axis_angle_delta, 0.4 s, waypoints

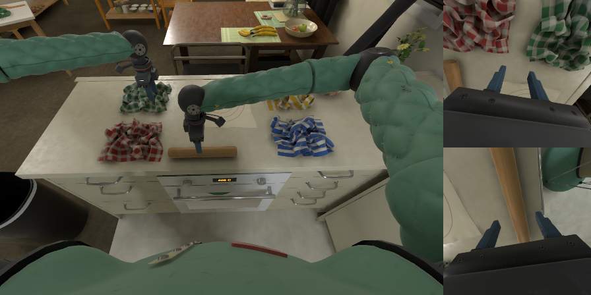R 554 86 1011, 0 0 -100, -100 -2 0, 75. L 779 302 1061, 0 0 -100, 100 2 0, 46. Base. Head 0 55. Camera 131 2 1581, 57 0 -82, 0 -100 0

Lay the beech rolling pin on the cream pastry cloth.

right position: 0.2 -0.1 -3.5; rotation: -0.11 0.11 -0.99 0.5; gripper: 7.2
left position: 0.0 0.0 0.0
base: 0.0 0.0 0.0
